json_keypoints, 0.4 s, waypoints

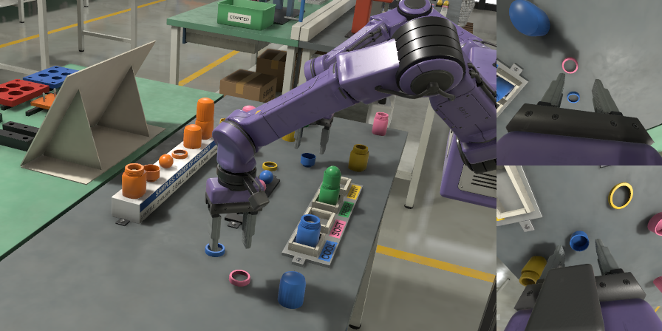R 472 -174 60, 0 0 -100, 100 1 0, 60. L 476 417 89, 0 0 -100, 80 60 0, 53. Base. Camera 176 1299 682, 27 -86 -42, -94 -34 9
{"right": {"points": [471.9, -173.8, 180.3, 432.0, -174.0, 60.2, 512.2, -173.3, 60.4]}, "left": {"points": [476.3, 416.8, 208.9, 505.7, 438.4, 88.9, 447.2, 395.1, 88.8]}, "base": [0.0, 0.0, 0.000]}

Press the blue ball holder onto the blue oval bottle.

{"right": {"points": [471.2, -173.5, 142.1, 431.1, -173.8, 22.1, 511.3, -173.1, 22.1]}, "left": {"points": [476.3, 416.7, 208.8, 505.6, 438.4, 88.8, 447.2, 395.0, 88.8]}}
